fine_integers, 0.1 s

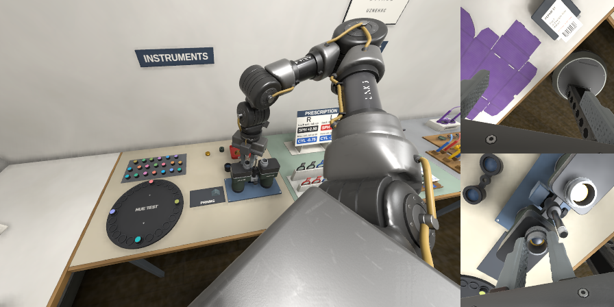R 383 -352 1033, 0 0 -100, -92 -39 0, 24. L 372 529 1269, 0 0 -100, 0 -100 0, 110. Base. Head -39 44. Camera 114 -52 1464, 56 -45 -70, -63 -78 0
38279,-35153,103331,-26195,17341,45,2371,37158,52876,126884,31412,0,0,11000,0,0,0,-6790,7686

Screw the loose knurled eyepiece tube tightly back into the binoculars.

38289,-35153,103221,-21519,22880,45,0,37166,52894,126877,31412,0,2,11000,1,1,0,-6785,7686
